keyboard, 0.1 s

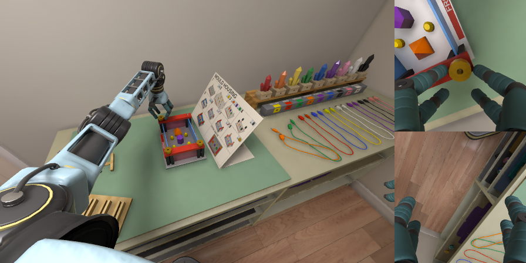R 473 329 103, 0 100 0, -76 0 65, 112, tips 19 -66 131, 19 66 131, -19 66 131, -19 -66 131. L -174 484 599, 0 100 0, -99 0 15, 31, tips 19 24 131, 19 -24 131, -19 -23 131, -19 23 131. Base. Head 27 45. Camera 602, 0 71 71, 100 0 0

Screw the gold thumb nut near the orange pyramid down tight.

L> a4 s1 q13 x1
